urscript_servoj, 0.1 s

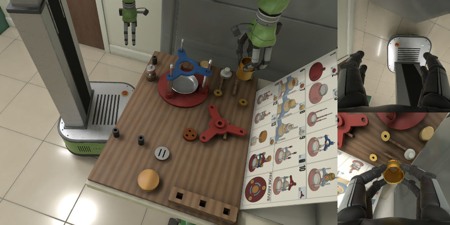R joints 15 31 33 36 138 122 21, 625 -347 990, 1 0 -100, -20 98 0, 28, tips 19 -22 145, 18 22 145, -18 23 146, -18 -23 146. L joints -16 -30 2 94 158 78 -96, 209 160 696, 0 0 -100, 0 -100 0, 126, tips 18 74 147, 18 -74 147, -18 -74 147, -18 74 147. Torso joints 830. Base. Camera 330 -929 1526, 6 58 -81, 100 -2 6
servoj([0.2661, 0.5346, 0.5778, 0.6224, 2.4026, 2.1367, 0.3684]) # right
rq_move(199) # right
set_thumb([0.019, -0.022, 0.145]) # right
set_index([0.018, 0.022, 0.145]) # right
set_middle([-0.018, 0.023, 0.146]) # right
set_ring([-0.018, -0.023, 0.146]) # right
servoj([-0.2807, -0.5275, 0.0375, 1.6380, 2.7593, 1.3552, -1.6730]) # left
rq_move(0) # left
set_thumb([0.018, 0.074, 0.147]) # left
set_index([0.018, -0.074, 0.147]) # left
set_middle([-0.018, -0.074, 0.147]) # left
set_ring([-0.018, 0.074, 0.147]) # left
set_torso([0.830])
set_base([0.000, 0.000, 0.0000])

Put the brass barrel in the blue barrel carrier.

servoj([0.2203, 0.2743, 0.8943, 0.7204, 2.2206, 2.4152, 0.2321]) # right
rq_move(231) # right
set_thumb([0.019, -0.008, 0.140]) # right
set_index([0.018, 0.003, 0.138]) # right
set_middle([-0.018, 0.000, 0.137]) # right
set_ring([-0.018, -0.001, 0.138]) # right
set_base([0.000, 0.000, 0.0001])
